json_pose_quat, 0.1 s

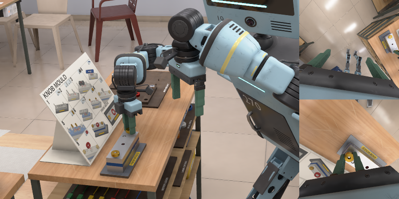R 502 -241 81, 0 -1 -100, -18 98 0, 25. L 508 200 365, 0 0 -100, 0 -100 0, 110. Base. Camera 1074 1230 920, -37 -83 -42, -90 43 -5
{"right": {"position": [0.502, -0.241, 0.081], "rotation": [0.002, 0.090, -0.996, 0.003], "gripper": 0.025}, "left": {"position": [0.508, 0.200, 0.365], "rotation": [0.001, 1.000, 0.001, 0.002], "gripper": 0.110}, "base": [0.000, 0.000, 0.000]}

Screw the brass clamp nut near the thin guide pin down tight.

{"right": {"position": [0.502, -0.242, 0.081], "rotation": [0.002, -0.154, -0.988, 0.002], "gripper": 0.000}}
